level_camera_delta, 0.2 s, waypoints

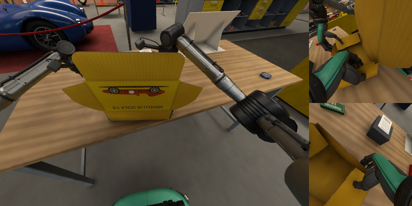R 26 340 411, 2 94 -35, -23 34 91, 56, tips 15 11 124, 21 80 126, 4 83 125, -13 76 122, -27 78 109. L -164 351 300, 12 93 -35, -99 10 -7, 30, tips 16 -26 124, 21 -68 125, 4 -73 125, -13 -77 122, -27 -70 109. Base. Head -9 35. Camera 1191, 3 76 65, 100 -4 0

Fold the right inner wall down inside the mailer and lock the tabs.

R500501500500500500498t500502500i500498500m500500500r500500500l500500500 L498508500492501504481t501485496i500508498m500505499r500503500l500500500
